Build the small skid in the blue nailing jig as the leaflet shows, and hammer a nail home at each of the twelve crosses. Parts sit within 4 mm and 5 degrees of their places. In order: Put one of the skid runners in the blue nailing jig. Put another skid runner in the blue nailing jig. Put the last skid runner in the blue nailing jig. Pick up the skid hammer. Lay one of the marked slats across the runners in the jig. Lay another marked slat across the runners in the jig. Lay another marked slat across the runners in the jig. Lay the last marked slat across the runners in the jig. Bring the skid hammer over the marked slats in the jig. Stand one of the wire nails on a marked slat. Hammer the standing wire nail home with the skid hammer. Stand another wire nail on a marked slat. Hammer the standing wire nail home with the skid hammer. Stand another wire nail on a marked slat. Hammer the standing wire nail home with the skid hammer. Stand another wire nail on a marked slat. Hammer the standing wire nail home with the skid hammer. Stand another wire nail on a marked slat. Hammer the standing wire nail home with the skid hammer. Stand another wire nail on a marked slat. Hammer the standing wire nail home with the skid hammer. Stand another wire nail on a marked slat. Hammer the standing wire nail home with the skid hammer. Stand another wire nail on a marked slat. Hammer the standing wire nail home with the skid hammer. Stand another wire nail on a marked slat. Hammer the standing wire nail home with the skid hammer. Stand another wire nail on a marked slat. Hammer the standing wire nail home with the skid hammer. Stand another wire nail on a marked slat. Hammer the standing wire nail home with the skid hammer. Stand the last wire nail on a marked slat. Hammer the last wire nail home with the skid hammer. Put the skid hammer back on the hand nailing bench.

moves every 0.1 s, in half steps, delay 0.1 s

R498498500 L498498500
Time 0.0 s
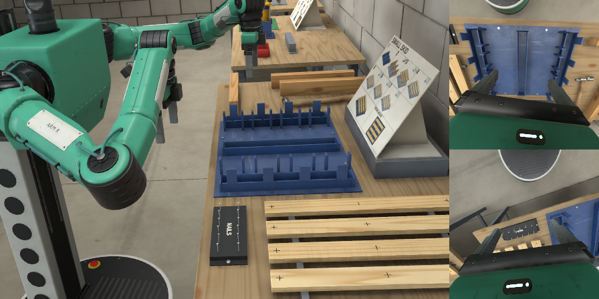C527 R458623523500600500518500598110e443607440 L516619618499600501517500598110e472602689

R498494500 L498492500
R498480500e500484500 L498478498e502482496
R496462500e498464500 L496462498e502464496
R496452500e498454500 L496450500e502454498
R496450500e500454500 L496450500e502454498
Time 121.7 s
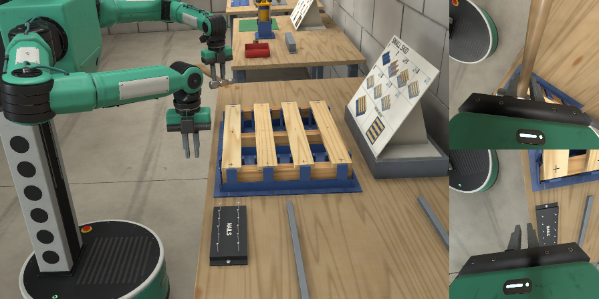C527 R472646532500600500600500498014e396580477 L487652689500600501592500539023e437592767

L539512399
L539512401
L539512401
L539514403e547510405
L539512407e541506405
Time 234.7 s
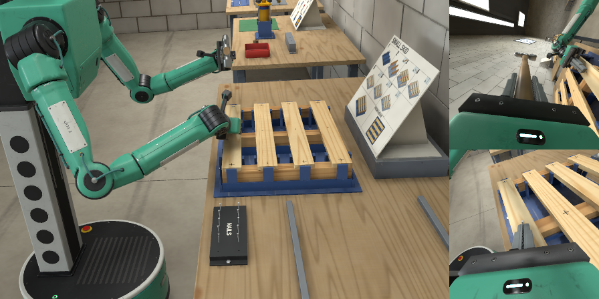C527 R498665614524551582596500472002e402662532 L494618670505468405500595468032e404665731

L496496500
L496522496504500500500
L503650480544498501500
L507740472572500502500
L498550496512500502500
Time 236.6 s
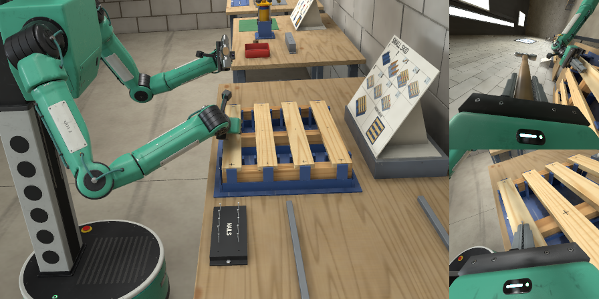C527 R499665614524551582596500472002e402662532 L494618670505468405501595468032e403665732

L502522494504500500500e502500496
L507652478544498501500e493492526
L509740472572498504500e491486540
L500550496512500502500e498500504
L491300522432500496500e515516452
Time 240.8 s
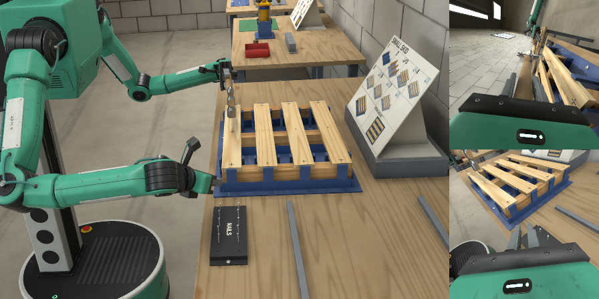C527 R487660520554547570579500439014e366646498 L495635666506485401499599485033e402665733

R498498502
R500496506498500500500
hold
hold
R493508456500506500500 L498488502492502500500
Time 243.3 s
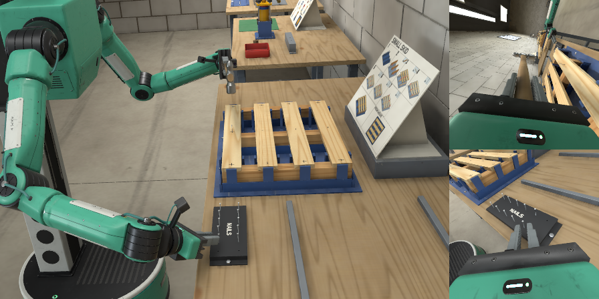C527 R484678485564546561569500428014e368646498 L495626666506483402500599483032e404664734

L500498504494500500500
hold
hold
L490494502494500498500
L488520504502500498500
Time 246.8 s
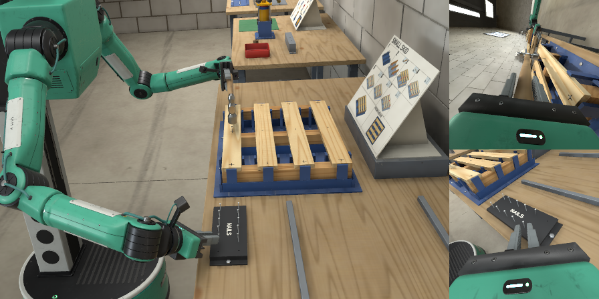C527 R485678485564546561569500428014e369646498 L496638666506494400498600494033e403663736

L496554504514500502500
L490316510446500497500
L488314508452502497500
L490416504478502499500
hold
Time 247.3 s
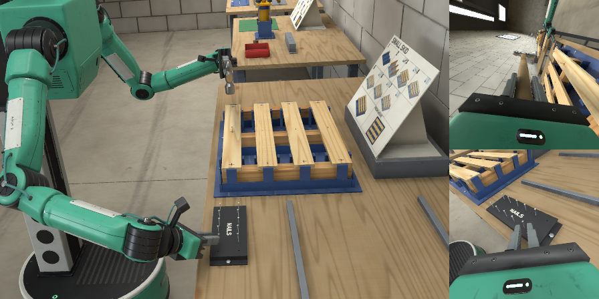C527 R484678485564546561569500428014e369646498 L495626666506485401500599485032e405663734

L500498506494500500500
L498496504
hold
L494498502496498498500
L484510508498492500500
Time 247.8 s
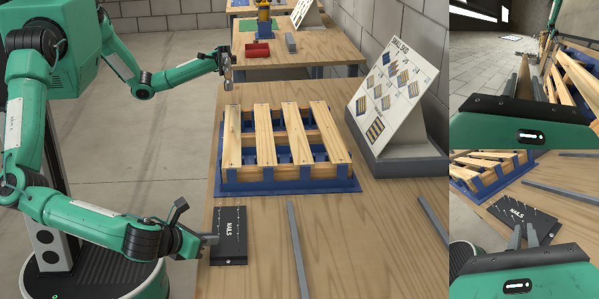C527 R484678485564546561569500428014e368646498 L495626666506485401499599485032e405663735

L468526515500484500500
L451542523502476500500
L439554528504474502500
L439558530504472502500
L443560526504474500500
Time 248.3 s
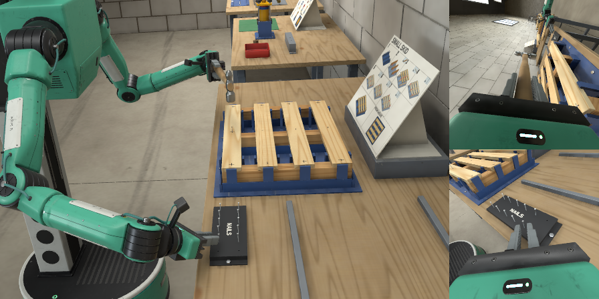C527 R484678485564546562569500428014e368646498 L486635671524492403500600492032e385667739

L457562519504482500500
L472562513500490498500
L486554506496494498500
L496542502494498500500
L502522502490500508500
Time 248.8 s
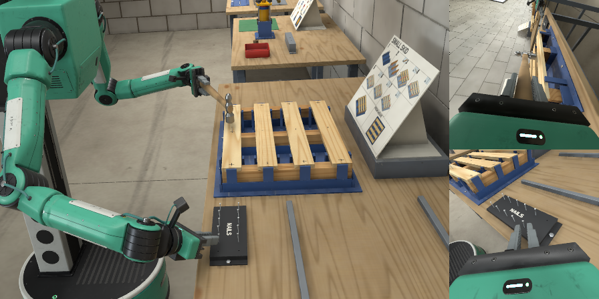C527 R484678485564546561569500428014e369646498 L476653675540499408500600499032e364669738

L506504504486500516500
L510498506485500524500
L512496506485502528500
L512496508483502530500
L512498508483500530500
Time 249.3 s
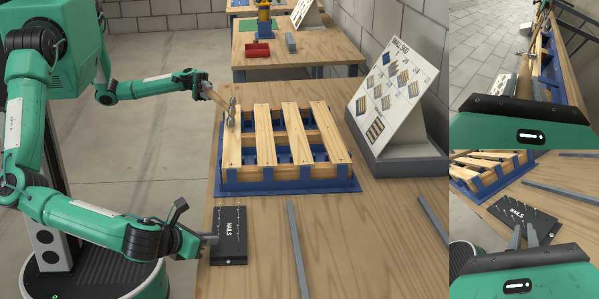C527 R484678485564546561569500428014e369646498 L478656676540499408482598491032e366669739

L512498508483500530500
L514500508483500532500
L514502508481502535500
L512504508481500535500
L512504508483500532500
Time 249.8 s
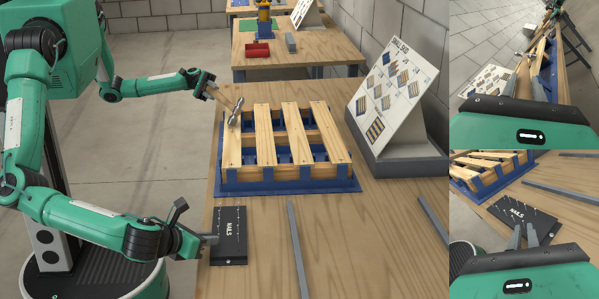C527 R484678485564546561569500428014e369646498 L482657678539499408451585478032e370667743

L514504508485500532500
L514506508485500534500
L512508508485498534500
L510510508485498534500
L510510508485500534500
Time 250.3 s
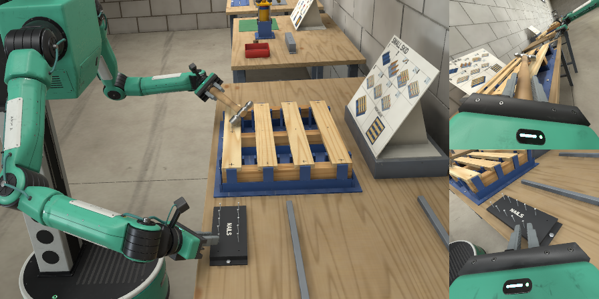C527 R484678485564546561569500428014e369646498 L486659679539499408427560468032e373665746

L510512506485500534500
L508512506487500534500
L506514506487500534500
L506514504487500534500
L504514504487502534500
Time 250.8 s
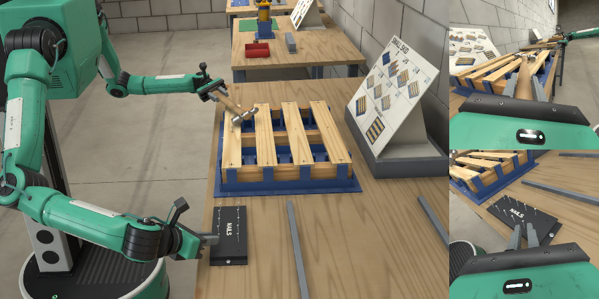C527 R484678485564546561569500428014e369646498 L489663680539499408412527462032e376664748

L504514504487502532500
L502510502489502528500
L500508502493502524500
L500508502494500514500
L498506502496500504500
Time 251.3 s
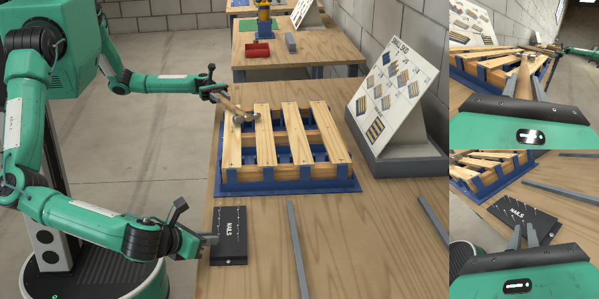C527 R484678485564546561569500428014e369646498 L491665681538500408408497462032e379662751

hold
hold
L498504500498500500528
hold
hold
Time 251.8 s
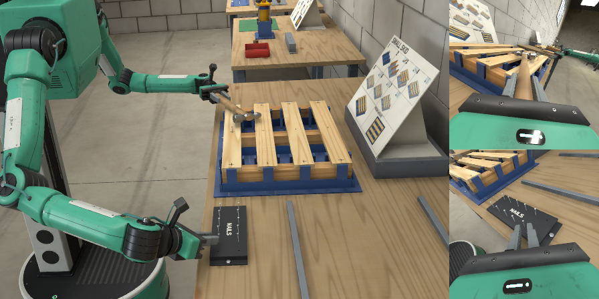C527 R484678485564546561569500428014e369646498 L491666681538501408408494462042e379662751

hold
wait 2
L498498502
hold
L494488512
L487472528
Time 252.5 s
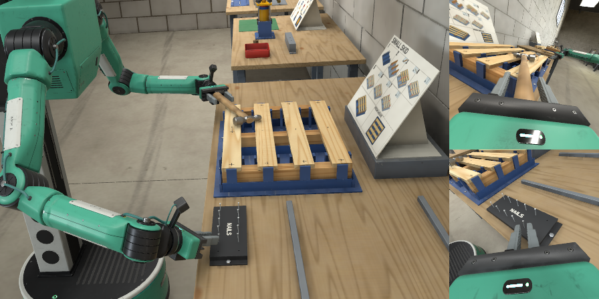C527 R484678485564546561569500428014e369646498 L491666681538500408408494462060e379662750

L479456547500500496500
L474448565500500494500
L474448567500500492500
L477458555500502492500
L485474536500502494500
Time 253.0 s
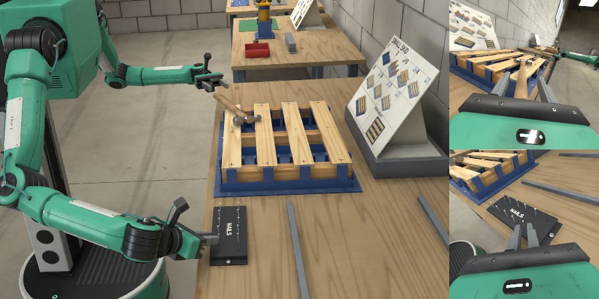C527 R484678485564546561569500428014e369646498 L486655694539499408408497461060e373657759

L494488516
hold
hold
hold
hold
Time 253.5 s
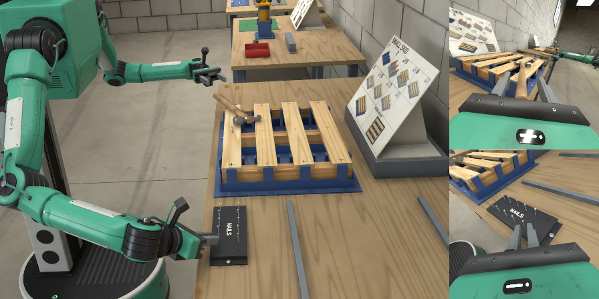C527 R484678485564546561569500428014e369646498 L484652698538498407407500462060e371655761

hold
L498500502
L498502502
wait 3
L502516490500500502500e504502498
L505534476498498504500
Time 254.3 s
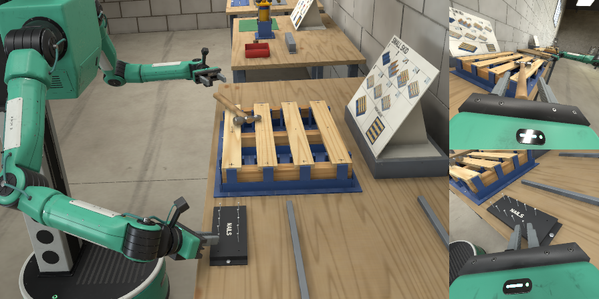C527 R484678485564546561569500428014e369646498 L484652698538498407407500462060e371655760

L511544466496498504500
L513548462498500506500
L515540460498500504500
L515528460498500502500
L511520462500500502500
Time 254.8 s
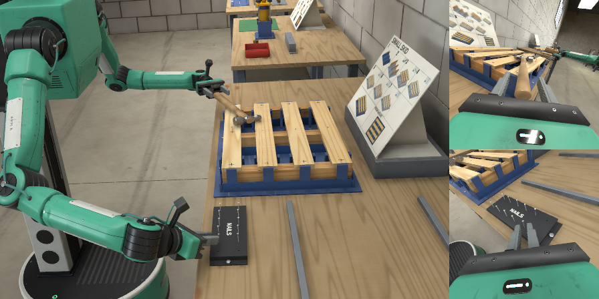C527 R484678485564546561569500428014e369646498 L487663689538497408408495462060e375660754

L511508468
L511504472
L509502478
L504500488
hold
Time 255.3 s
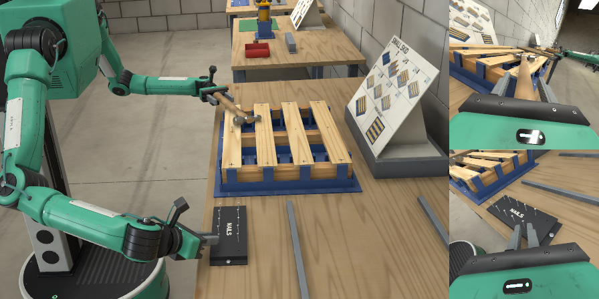C527 R484678485564546561569500428014e369646498 L491667680538498408408494462060e379663749

hold
L498498500500500500460
L498498500500500500460
L498498502500500500460
L498498502500500500465
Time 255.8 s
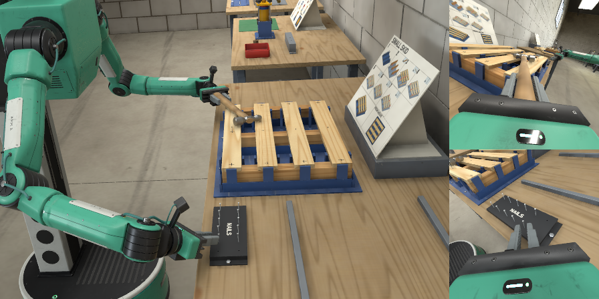C527 R484678485564546561569500428014e369646498 L491667680538498408408494462032e379663749

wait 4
L498498502500500496500
L498496500504500488500
L496492500509498478500
L494488500513498470500
L492484498515498464500
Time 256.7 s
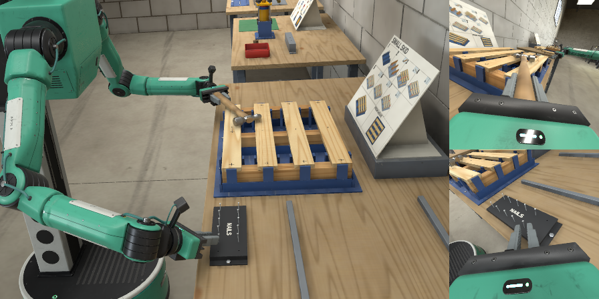C527 R484678485564546561569500428014e369646498 L491666679538498408408503462032e379663748

L492482498515498462500
L490484498515498464500
L490484496515498464500
L488484496515498464500
L488484496513500464500
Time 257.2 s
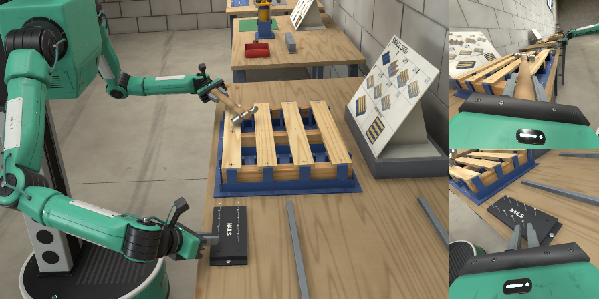C527 R484678485564546561569500428014e369646498 L489662679539498408415539464032e376665746

L488486496513500464500
L486486496515498464500
L484488494515498464500
L484490494513498464500
L484490494513500464500
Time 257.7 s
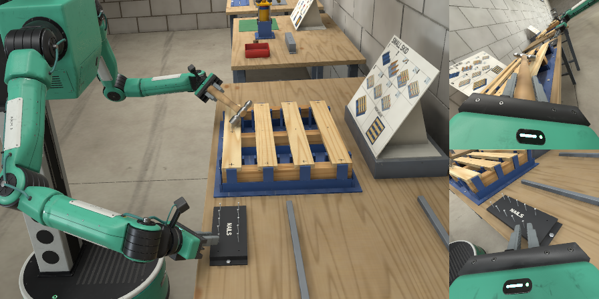C527 R484678485564546561569500428014e369646498 L485659677539498408434569471032e373667743

L484490494515500464500
L484492494513498466500
L484494494513498466500
L484494494515500464500
L484496494513500466500
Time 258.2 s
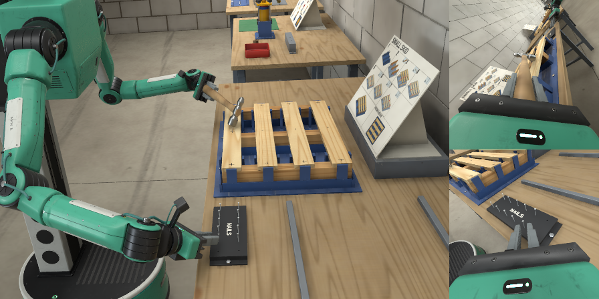C527 R484678485564546561569500428014e369646498 L481657676539498408461590482032e369669740

L484498494511498468500
L484498494511498470500
L486498496513500470500
L486500496511500472500
L488496498507500480500
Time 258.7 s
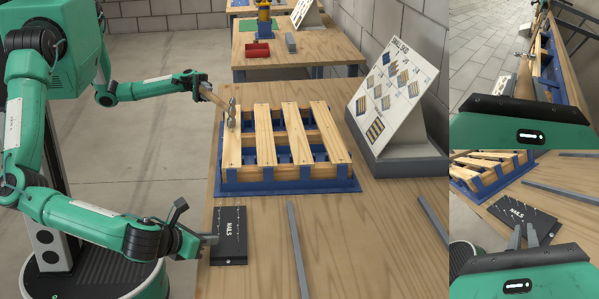C527 R484678485564546561569500428014e369646498 L477657674539498408491599494032e365670737

L494476498504500490500
L498460502
L498454502
L496460502490502496500
L498476502490500496500
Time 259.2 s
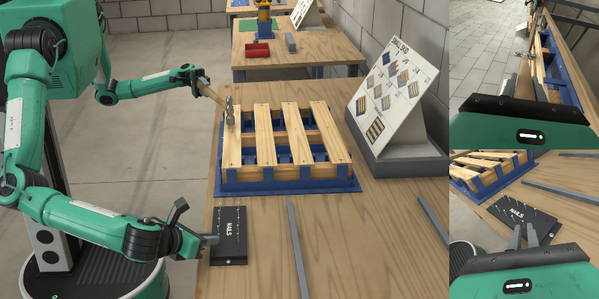C527 R484678485564546561569500428014e369646498 L476651673539501408500600501032e365669739

hold
hold
hold
L498494500492500496500
L498486500
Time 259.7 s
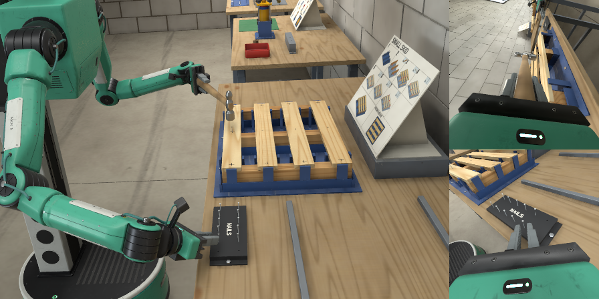C527 R484678485564546561569500428014e369646498 L476649673539499408500600499032e366669739

L498468502
L504450500494504498500
L522440493492514496500
L540444487492522496500
L554466483492526496500
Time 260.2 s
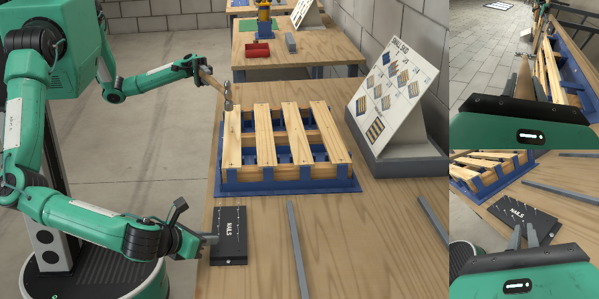C527 R484678485564546561569500428014e369646498 L480638672531497405501600497032e373668741

L560486482492526496500
L558496482492526498500
L548506487492522498500
L528522491492512498500
L508528498
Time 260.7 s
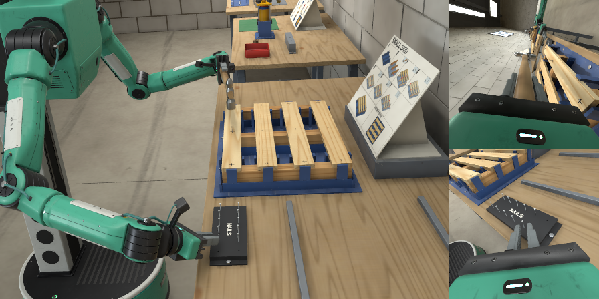C527 R485678485564546561569500428014e369646498 L494638667507495400501600495032e400664737

L498514502
hold
hold
L500496502494502500500
hold
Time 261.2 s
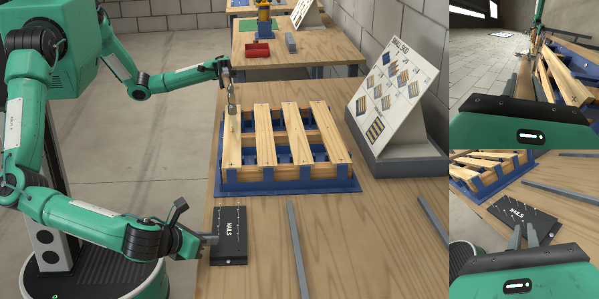C527 R484678485564546561569500428014e368646498 L495642667507495400501600495032e401664736

L498494502
hold
hold
L496492502
hold
hold
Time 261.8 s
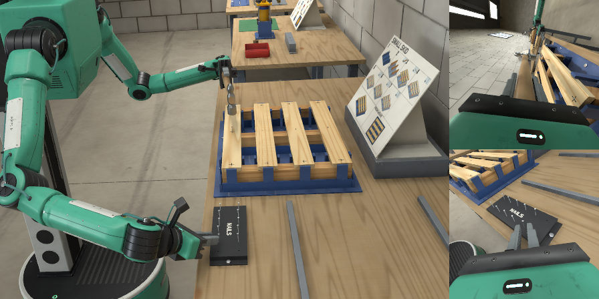C527 R484678485564546561569500428014e368646498 L495641667507495400500600495032e401664736

hold
L494462500486500500500
L492430498480502501500
L490418496478502501500
L490454494488500500500
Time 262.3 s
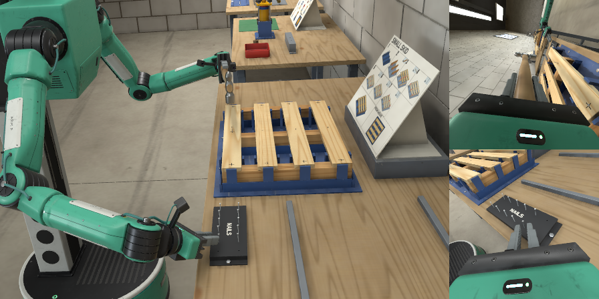C527 R484678485564546561569500428014e368646498 L494632667506488401500599488032e402664735

L498610492534500501500
L504728496568500504500
L498554504514500502500e501490522
L490340506458500499500e510504484
L494464500506500500500
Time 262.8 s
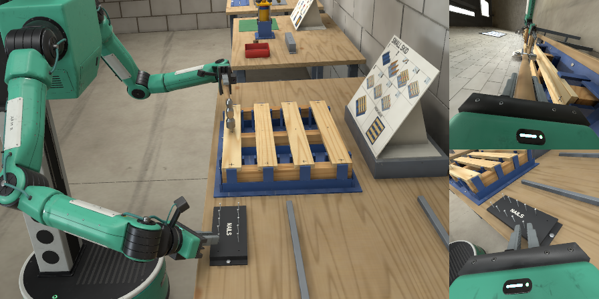C527 R484678485564546561569500428014e368646498 L494644666506499400499600499034e400663738

L500660498556500502500
L498550504514500504500
L490316510442500498500
L488312506448500497500
L490412504476502497500
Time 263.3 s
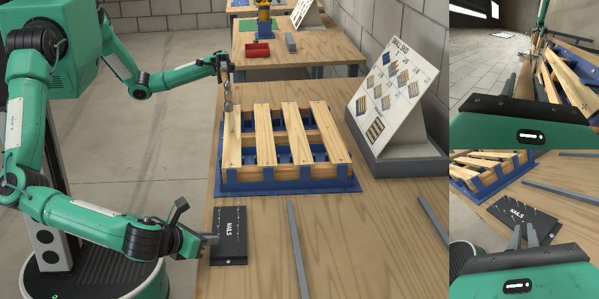C527 R485678485564546561569500428014e369646498 L493629666506488401499599488032e401664737

hold
L500496506
L500496504494498500500
L498496502492498500500
L498496502490500498500
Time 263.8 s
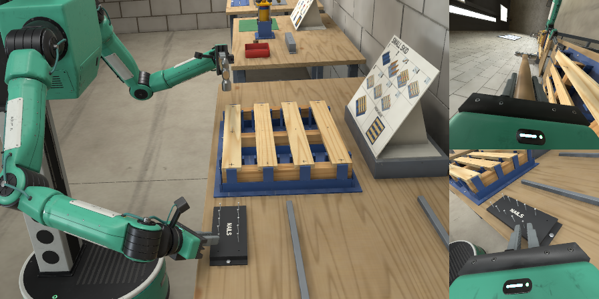C527 R484678485564546561569500428014e368646498 L493625666507486401499599486032e403663735

L504494504490502498500
L510578500518500502500
L512730496566498504500
L502672500550498503500
L492398506466500499500
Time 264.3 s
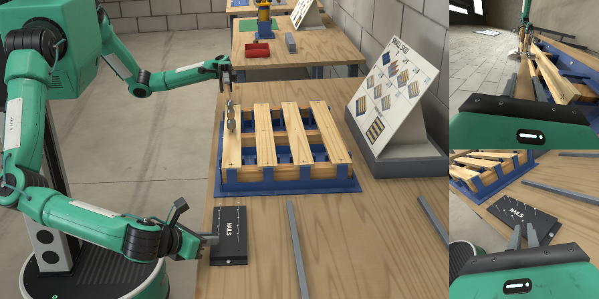C527 R484678485564546561569500428014e368646498 L495653666506510401499599510037e402662739

L492372502470500499500
L498590498542502501500e507478540
L498642502548500503500e497482540
L494404512470500499500
L492376504466500499500
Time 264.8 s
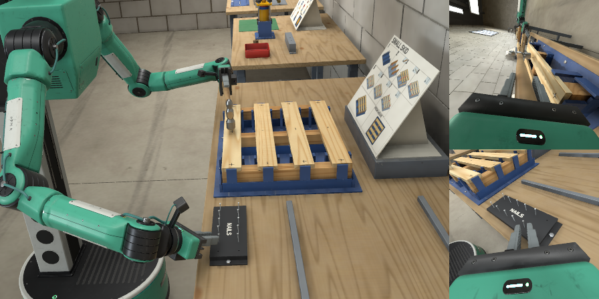C527 R484678485564546561569500428014e368646498 L494649666506507400499600507033e401662740

L498592498536500501500
L498642500544500503500
L494406510470500499500
L490292510440500498500
L490358508462500497500
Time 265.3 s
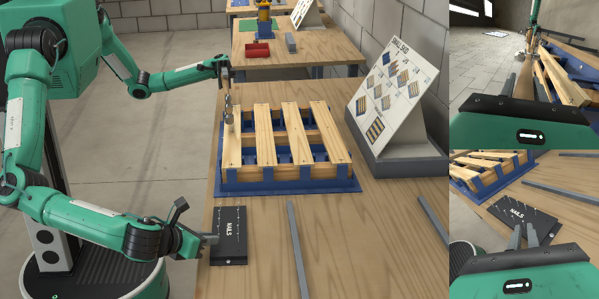C527 R485678485564546561569500428014e368646498 L494635666506494400499600494034e401663738

L494466504
L498498504496500500500
hold
L500500500
L506506498492500500500
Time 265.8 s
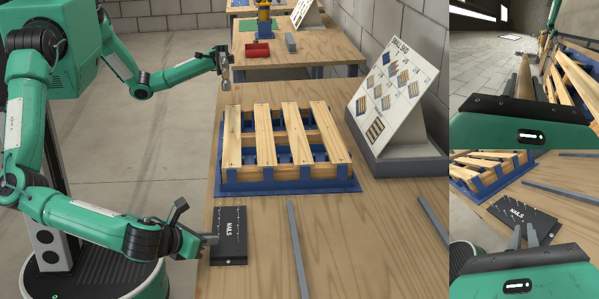C527 R484678485564546561569500428014e368646498 L493625667506486401500599486032e403663736

L510590494518500502500
L510734494566500502500
L500672502548500503500
L492400506464500499500
L492374500472500499500
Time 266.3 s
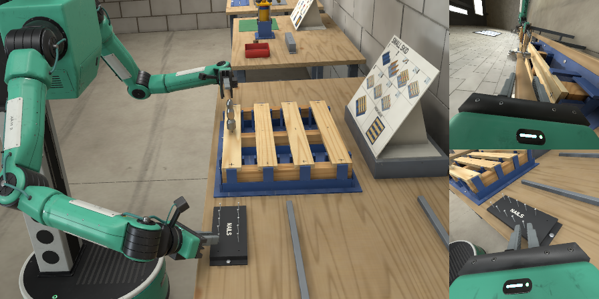C527 R484678485564546561569500428014e368646498 L495652666506504400498600504033e401663737

L496592498540500501500
L498644502550500503500
L496406510476502499500e510498496
L494374504468500499500
L496594498536500501500
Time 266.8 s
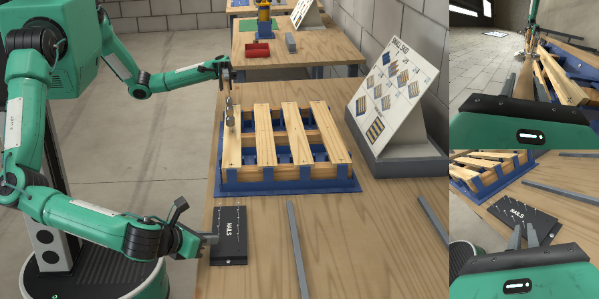C527 R485678485564546561569500428014e369646498 L494638665506497400499600497033e402663737

L496642502544500503500
L494404510470500499500
L492290506438500498500
L492358504462502497500
hold
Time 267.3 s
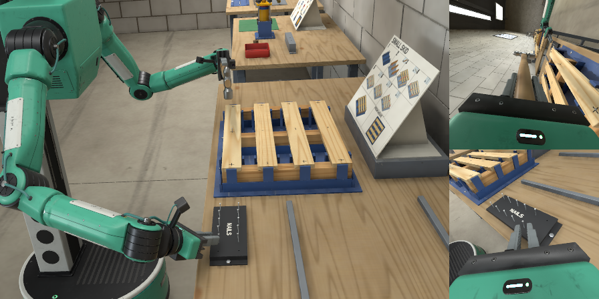C527 R484678485564546561569500428014e369646498 L494627666506487401500599487032e403664736

hold
L500496504494500500500
L498494502492500500500
hold
L498492502492500500500
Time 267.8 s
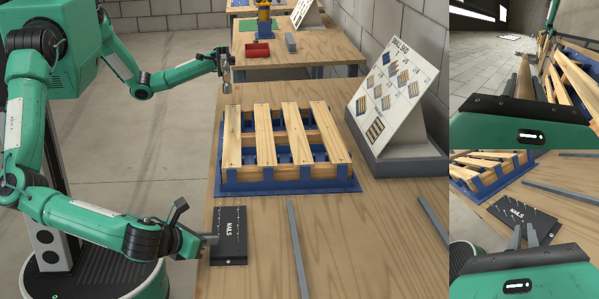C527 R484678485564546561569500428014e368646498 L494627666506487401499599487032e403663735

L502484504490500500500
L506566500518500500500
L510722492566498502500
L502670498550498503500
L494404508466500499500e506504490
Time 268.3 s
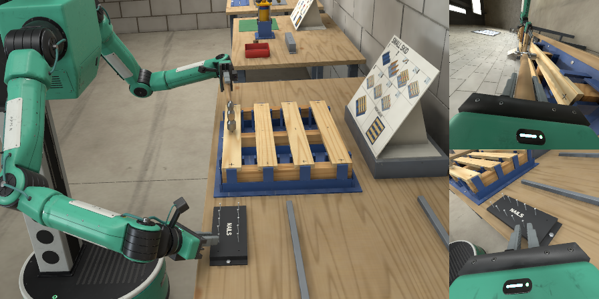C527 R484678485564546561569500428014e368646498 L495652665506512401499599512036e403662739

L494374506470500499500e514494502
L498588498542502501500e509482530
L498642500548500503500
L496404512470500499500
L494374506466500499500
